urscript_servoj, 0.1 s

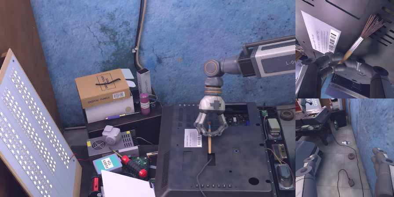R joints 4 71 149 57 -90 -17, 559 -2 136, -12 85 -52, 99 9 -7, 126, tips 0 -75 146, 12 74 147, -12 74 147. L joints 72 71 31 -35 -80 49, 41 596 97, -57 8 -82, 28 -92 -29, 0, tips 0 10 129, 12 -10 131, -12 -3 128. Torso joints 174. Camera -1136 638 1126, 80 11 -58, 8 -99 -8
servoj([0.0732, 1.2439, 0.149, 0.9917, -1.5743, -0.3054]) # right
rq_move(0) # right
set_thumb([0.000, -0.075, 0.146]) # right
set_index([0.012, 0.074, 0.147]) # right
set_middle([-0.012, 0.074, 0.147]) # right
servoj([1.2596, 1.2355, 0.031, -0.6186, -1.3926, 0.8510]) # left
rq_move(255) # left
set_thumb([0.000, 0.010, 0.129]) # left
set_index([0.012, -0.010, 0.131]) # left
set_middle([-0.012, -0.003, 0.128]) # left
set_torso([0.174])

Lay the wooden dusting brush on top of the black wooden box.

servoj([1.2589, 1.2646, 0.027, -0.6166, -1.4175, 0.8351]) # left
set_thumb([0.000, 0.008, 0.128]) # left
set_index([0.012, -0.004, 0.128]) # left
set_middle([-0.012, -0.004, 0.129]) # left
